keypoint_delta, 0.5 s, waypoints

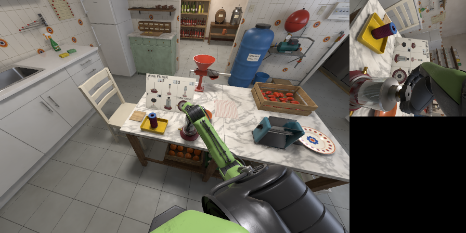R 110 545 528, 48 76 43, -65 -1 76, 36, tips 14 22 124, 24 73 125, 6 73 125, -10 40 64. Base. Camera 1566, 0 74 68, 100 0 0

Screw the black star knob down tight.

R551470554355556399446557392t503518496i499491498m500493498r500500496 B500500500
